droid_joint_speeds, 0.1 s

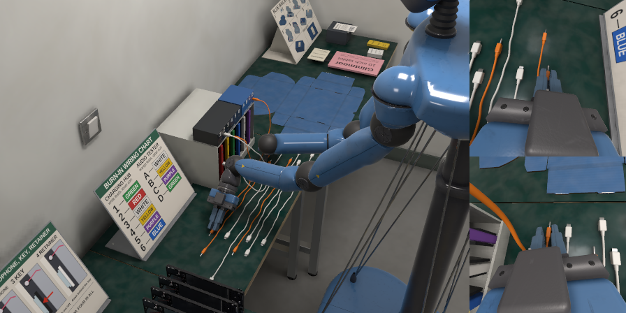R joints -17 20 64 -50 -89 98, 567 -242 18, 17 -75 -64, -98 -22 0, 18. L joints -14 32 45 -48 -90 108, 592 258 18, 3 76 -64, 100 -4 0, 8. Torso joints 677. Base. Camera -48 1467 1395, 33 -71 -62, -91 -41 -1

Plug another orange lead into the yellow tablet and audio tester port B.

[0.00, 0.01, -0.01, 0.00, 0.00, 0.00, 1.00, 0.00, 0.01, -0.02, 0.00, 0.00, 0.01, 1.00, 0.000, 0.000, 0.000, 0.00]
